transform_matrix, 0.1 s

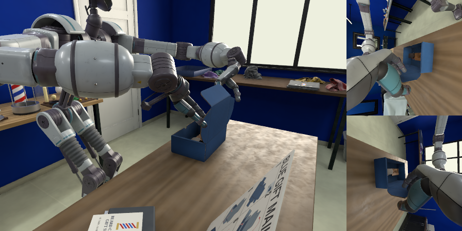R 735 -301 194, 65 22 -73, -36 93 -3, 48, tips 22 23 153, 30 92 155, 6 92 155. L 825 25 193, 44 -52 -73, 78 62 3, 48, tips 21 -24 153, 30 -92 154, 6 -93 154. Base. Camera 853 -1024 461, -27 90 -33, 96 29 1
right matrix: -0.675 -0.355 0.646 0.735 -0.278 0.934 0.223 -0.301 -0.683 -0.029 -0.730 0.194; gripper: 0.048; thumb: 0.022 0.023 0.153; index: 0.030 0.092 0.155; middle: 0.006 0.092 0.155
left matrix: -0.441 0.781 0.443 0.825 0.585 0.624 -0.518 0.025 -0.681 0.031 -0.732 0.193; gripper: 0.048; thumb: 0.021 -0.024 0.153; index: 0.030 -0.092 0.154; middle: 0.006 -0.093 0.154
base: 0.000 0.000 0.000

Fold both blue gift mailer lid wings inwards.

right matrix: -0.676 -0.355 0.645 0.743 -0.279 0.934 0.223 -0.283 -0.682 -0.029 -0.731 0.188; thumb: 0.021 0.023 0.153; index: 0.030 0.092 0.154
left matrix: -0.441 0.781 0.443 0.822 0.585 0.624 -0.518 0.003 -0.681 0.031 -0.732 0.186; thumb: 0.021 -0.023 0.153
